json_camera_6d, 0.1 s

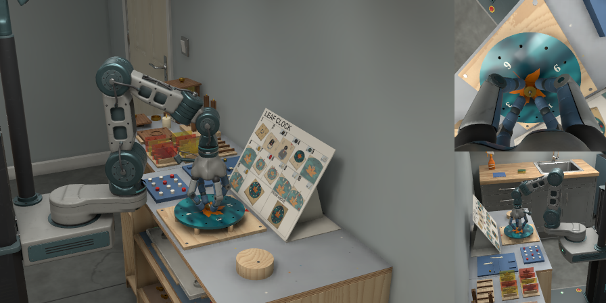R -54 156 1790, 0 93 37, 87 -18 45, 34, tips 0 -27 157, 27 0 157, 0 27 157, -27 0 158. Base. Camera 871, 0 -93 -38
{"arm": {"position": [-0.054, 0.156, 1.790], "rotation": [-0.488, -0.323, 0.811, 0.873, -0.185, 0.452], "gripper": 0.034, "thumb": [0.000, -0.027, 0.157], "index": [0.027, 0.000, 0.157], "middle": [0.000, 0.027, 0.157], "ring": [-0.027, 0.000, 0.158]}, "base": [0.000, 0.000, 0.000]}

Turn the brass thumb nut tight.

{"arm": {"position": [-0.054, 0.156, 1.790], "rotation": [-0.826, -0.206, 0.524, 0.563, -0.311, 0.765], "gripper": 0.034, "thumb": [0.000, -0.026, 0.157], "index": [0.027, 0.000, 0.158], "middle": [0.000, 0.027, 0.157], "ring": [-0.027, 0.000, 0.158]}, "base": [0.000, 0.000, 0.000]}
